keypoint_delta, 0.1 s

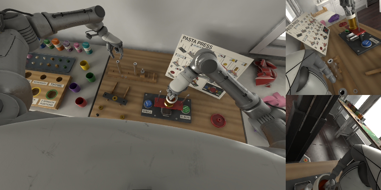R 162 581 251, -4 100 0, -80 -4 -59, 2, tips 17 39 134, 19 65 135, 7 49 68, -11 46 60. L -170 605 541, -3 98 -20, -99 0 15, 20, tips 14 -25 135, 16 -75 136, 7 -47 80, -11 -44 71. Base. Head 9 66. Camera 1582, 0 91 41, 100 0 0

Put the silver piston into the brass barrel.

R500502500496500498503500503t510520493i502480492m500500500r500500500 L500500500504500499495500501t500500500i500500500m501500500r500499500 B500500500
